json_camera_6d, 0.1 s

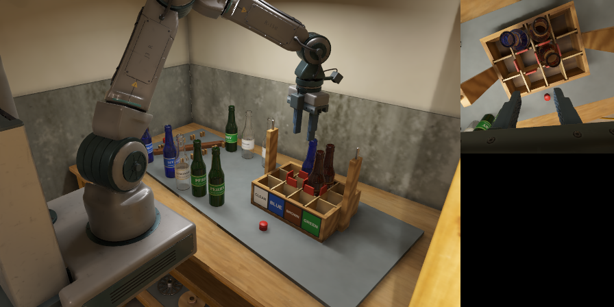R 202 -58 916, 0 89 46, 49 40 -78, 46. Base. Camera 1477, 0 -90 -44
{"arm": {"position": [0.202, -0.058, 0.916], "rotation": [0.873, -0.223, 0.434, 0.488, 0.399, -0.776], "gripper": 0.046}, "base": [0.000, 0.000, 0.000]}

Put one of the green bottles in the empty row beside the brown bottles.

{"arm": {"position": [0.137, -0.059, 0.927], "rotation": [0.873, -0.215, 0.438, 0.488, 0.398, -0.777], "gripper": 0.052}, "base": [0.000, 0.000, 0.000]}
